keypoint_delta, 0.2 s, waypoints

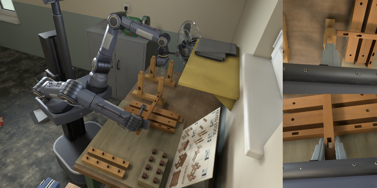R 60 835 784, 29 68 67, 92 0 -40, 20. L 178 672 1074, 10 99 -4, -38 0 -92, 0. Base. Camera 928, 3 62 78, 100 -5 0

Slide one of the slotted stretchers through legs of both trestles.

R502502500515499494480499511 L500500500 B500500500
